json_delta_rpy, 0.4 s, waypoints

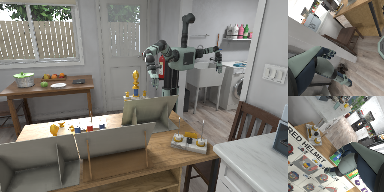R 461 -681 1116, 1 -1 -100, 95 -31 1, 32, tips 13 9 105, 13 70 105, 5 37 63, -8 34 56. L 218 402 1047, 0 1 -100, -77 64 0, 81, tips 13 10 103, 18 -89 104, 3 -90 105, -11 -90 102. Base. Camera 1459 -1464 1507, -77 53 -34, 57 83 1

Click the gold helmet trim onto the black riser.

{"right": {"position": {"x": -1.1, "y": -0.9, "z": 0.2}, "rotation": {"roll": -0.1, "pitch": 0.1, "yaw": 0.5}, "thumb": {"thumb_x": 0.1, "thumb_y": -0.3, "thumb_z": 0.0}, "index": {"index_x": 0.1, "index_y": -0.1, "index_z": 0.0}, "middle": {"middle_x": 0.0, "middle_y": -0.6, "middle_z": -0.5}, "ring": {"ring_x": 0.0, "ring_y": 0.0, "ring_z": 0.1}}, "left": {"position": {"x": -1.6, "y": -0.7, "z": 0.6}}, "base": {"forward": -9.8, "left": -39.9, "turn_left": -0.1}}
